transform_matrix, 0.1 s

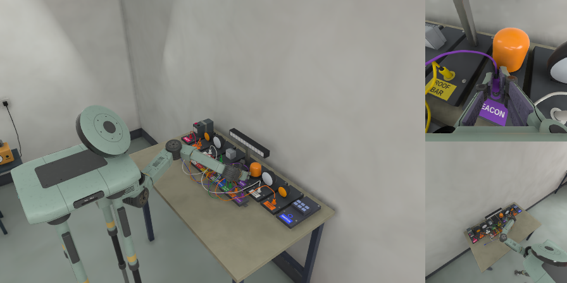R 886 -120 59, 75 27 -60, 33 -94 0, 12. Base. Camera -176 -1238 1301, 49 68 -55, 80 -60 -1
matrix: 0.566 0.331 0.755 0.886 0.198 -0.943 0.266 -0.120 0.800 -0.001 -0.600 0.059; gripper: 0.012
base: 0.000 0.000 0.000

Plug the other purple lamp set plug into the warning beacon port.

matrix: 0.567 0.331 0.754 0.882 0.198 -0.943 0.266 -0.120 0.800 -0.002 -0.600 0.055; gripper: 0.000
